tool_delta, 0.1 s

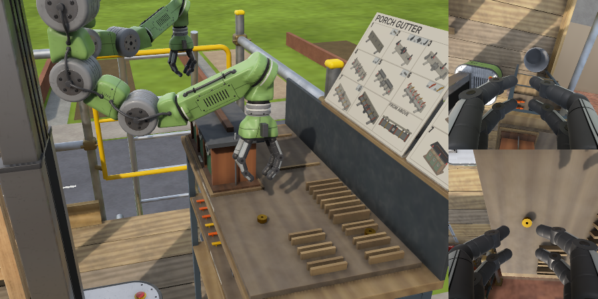R 72 543 1001, -1 98 -20, 97 6 25, 35, tips 18 -25 147, 18 25 146, -18 25 147, -18 -24 147. L -179 497 1787, 0 100 0, 92 0 40, 15, tips 18 15 146, 18 -15 146, -18 -16 146, -18 15 147. Base. Camera 685, -1 43 90, 100 2 0

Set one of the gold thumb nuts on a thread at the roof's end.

R486497523504503537501t500500500i500500500m500500500r500500500 L500500500t500500500i500500500m500500500r500500500 B500500500
